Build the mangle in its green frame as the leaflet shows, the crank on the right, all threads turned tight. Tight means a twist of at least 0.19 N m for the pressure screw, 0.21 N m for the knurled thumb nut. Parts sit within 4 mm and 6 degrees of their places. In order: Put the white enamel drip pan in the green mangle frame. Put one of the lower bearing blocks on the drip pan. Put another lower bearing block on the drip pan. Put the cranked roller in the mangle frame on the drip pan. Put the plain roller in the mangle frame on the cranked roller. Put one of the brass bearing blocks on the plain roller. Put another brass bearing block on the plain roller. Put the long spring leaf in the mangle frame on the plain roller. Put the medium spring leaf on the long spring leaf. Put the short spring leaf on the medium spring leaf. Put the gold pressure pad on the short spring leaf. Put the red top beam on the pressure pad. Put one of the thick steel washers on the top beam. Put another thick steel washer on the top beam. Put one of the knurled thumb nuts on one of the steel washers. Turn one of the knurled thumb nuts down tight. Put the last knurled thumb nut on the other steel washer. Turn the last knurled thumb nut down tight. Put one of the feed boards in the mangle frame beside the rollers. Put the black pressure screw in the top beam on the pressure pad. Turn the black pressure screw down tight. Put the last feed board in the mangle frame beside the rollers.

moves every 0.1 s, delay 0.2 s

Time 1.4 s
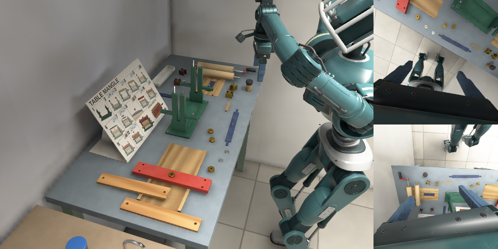C537 R587629619499600500493500400110e659594626 L567645523500600500507500600110e576602449

hold
R500497500 L500497500
R500490500e500491500 L500490500e500491500
R500482500e500482500 L500482500e500482500
R500479500e500478500 L500478500e500478500
R500481500e500480500 L500480500e500479500
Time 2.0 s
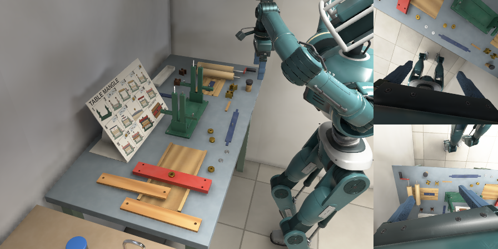C537 R587626619499600500493500400110e659593626 L567642523500600500507500600110e576600449

R500486500e500484501 L500486500e499483499
R500494500
L500499500
hold
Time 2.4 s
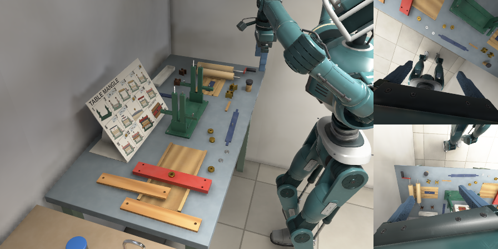C537 R587619619499600500493500400110e659584626 L567634523500600500507500600110e576591449

hold
hold
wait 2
R498500500499500501500
R496501499499499503500
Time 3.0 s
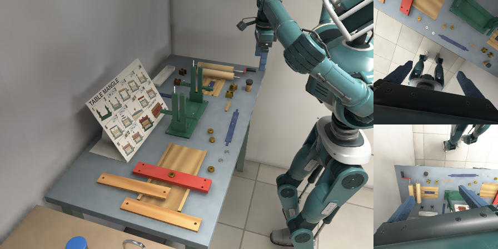C537 R587619619499600500493500400110e659584626 L567634523500600500507500600110e576591449

R494502499498499505500e503502501
R492503499498499506500e504502501
R490503499497498507500e504503502
R488503498497498509500e504504503
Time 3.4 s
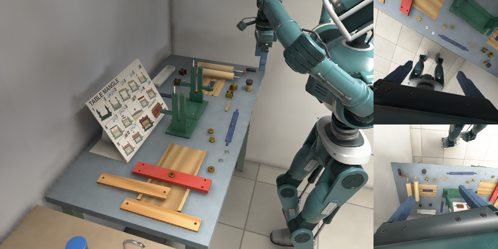C537 R585620619494600498494497400110e660584627 L567634523500600500507500600110e576591449

R486503497496498510500e505506504
R484503497496497511500e505507505
R482502497495497513500e506507505
R480501497495497515500e507508505
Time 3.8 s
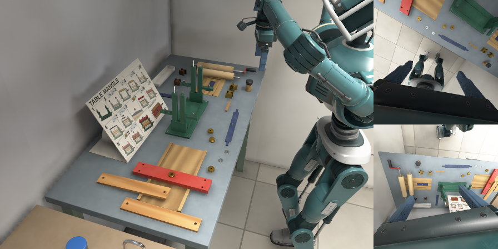C537 R580621618481598492498492400110e662586628 L567634523500600500507500600110e576591449

R479499496495497516500e507510506
R477497495495497517500e506511506
R476494495494498518500e507511506
R476492495494498520500e507512507
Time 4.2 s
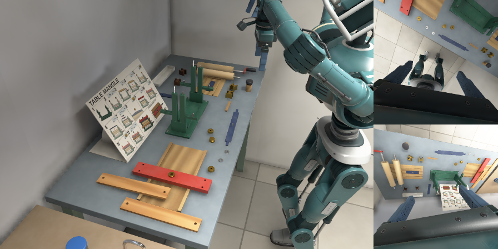C537 R571621616460590484506485401110e664590631 L567634523500600500507500600110e576591449

R476489495494498521500e507513507 L500500500
R476486495494497522500e506514507
R476483496494498523500e506515508
R477480497495499524500e506515508
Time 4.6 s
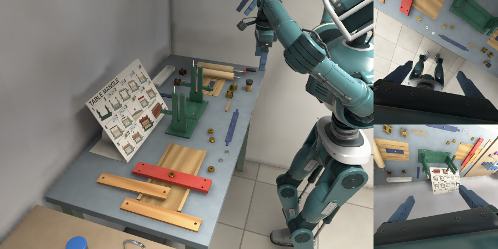C537 R560617614436572475515479403110e667595633 L567635523500600500507500600110e576591449

R479476499495500526500e505516508
R481473501497501527500e505518508
R483470505499502528500e503519509
R486468508502502530500e502520509
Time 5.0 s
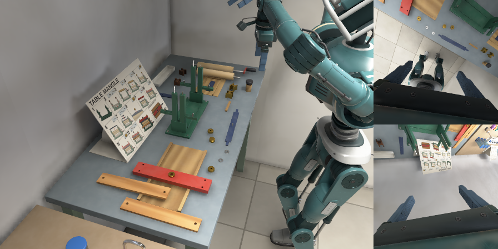C537 R550607613415542469524480405110e669601637 L567634523500600500507500600110e576591449

R489465510506503533500e500521509
R494461512512505535500e498524510
R500458510519506537500
R506459504524506537500
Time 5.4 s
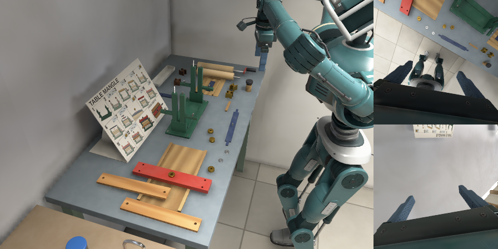C537 R545593616403501474526498404110e670610641 L567635523500600500507500600110e576591449

R511465497525506534500e493521508
R515469489526505532500e491519507
R518473482527504532500e489516506
R521478476527503532500e488515506
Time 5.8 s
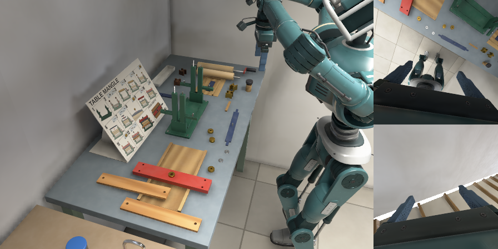C537 R548576617412460475507542409110e667620645 L567635523500600500507500600110e576591449

R524483470527503532500e487516506
R527489465527502532500e486514505
R530496460528500532500e484512504
R531503457528498532500e484513505
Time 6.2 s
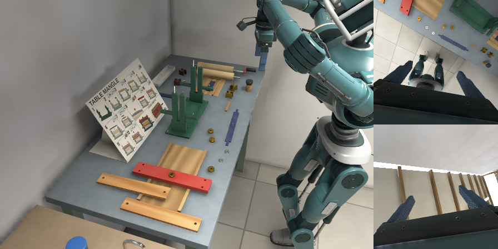C537 R558568605436436457474571434110e662627647 L567634523500600500507500600110e576591449

R532511455527497532500e483511504
R533520454527496532500e483508503
R533528455528495531500e482507503
R531535458528493531500
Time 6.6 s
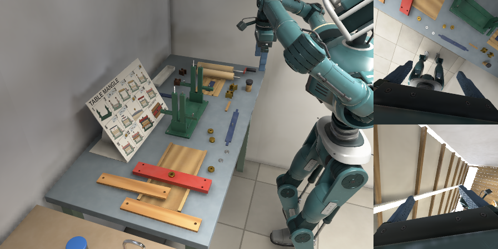C537 R572570587469437429439571464110e655632649 L567635523500600500507500600110e576591449

R529542462528492530500
R525548467527491529500
R522552473527491528500
R518555479528490527500e482502500
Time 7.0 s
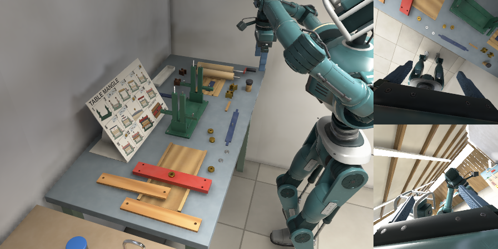C537 R585586569500466406413547483110e648635650 L567634523500600500507500600110e576591449

R514555486528489525500e482498499 Le500498500
R510556493527489524500e482498498
R505554499527489522500e483499497
R501553505527489521500e483497497
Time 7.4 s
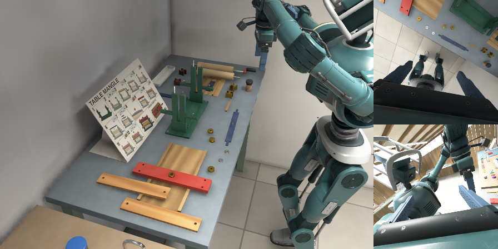C537 R592610560520510403403516482110e640635650 L567635523500600500507500600110e576591449

R497547510526490519500e486496498
R494544514526490517500e485494497
R492539518525490516500e486494497
R489534521524491515500e488493497
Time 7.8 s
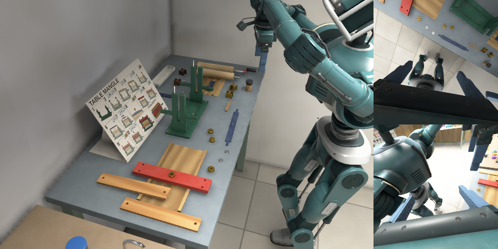C537 R591632563524553419405496469110e634634649 L567634523500600500507500600110e576591449

R488529522523492513500
R487524523522493512500
R487519524521494510500
R487514523519494509500e491493497
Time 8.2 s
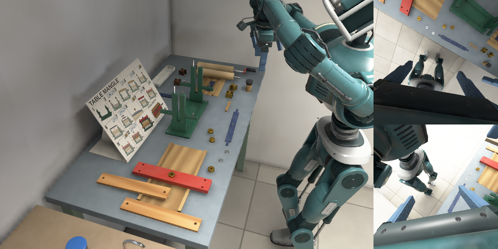C537 R586647572519582447411491454110e628632648 L567634523500600500507500600110e576591449

R487511522517495508500e493492497
R488508521516496507500e493494497
R490505519515497506500e493495497
R491503517513497506500e495494497
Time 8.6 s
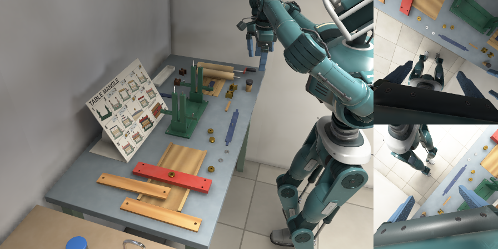C537 R581652582510596473416493445110e624629647 L567635523500600500507500600110e576591449

R492502515512498505500
R493500512510499504500
R494500510508499503500
R495500508506499502500
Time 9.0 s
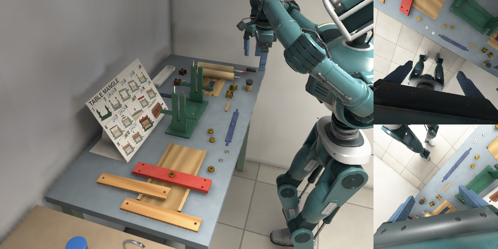C537 R577654589503600492419498442110e622627646 L567634523500600500507500600110e576591449

R497499505504499501500
R499499502
hold
R500500501500500501500
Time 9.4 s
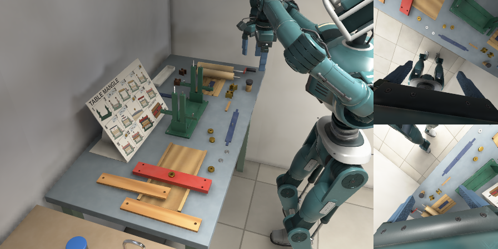C537 R575653592501600500419500441110e621627645 L567634523500600500507500600110e576591449

hold
hold
hold
B501497503
B502493508
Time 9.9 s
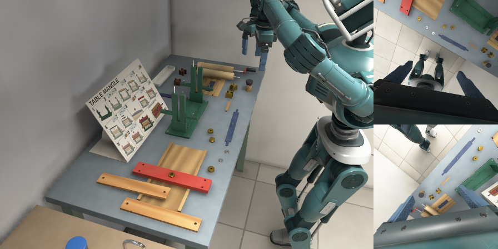C537 R575653592500600500420500441110e621627645 L567634523500600500507500600110e576591449

B502488514
B503484519
R500500500 B505479524
B506475529
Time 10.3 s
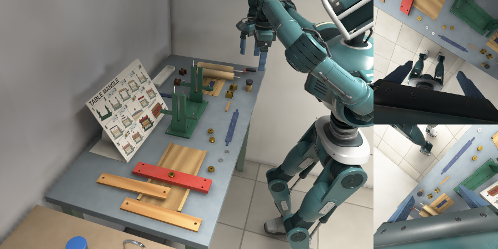C537 R572653594500600500421500438110e618627647 L566635524500600500504500600110e577591450

B507472533
B508469536
B508467538
B509465541
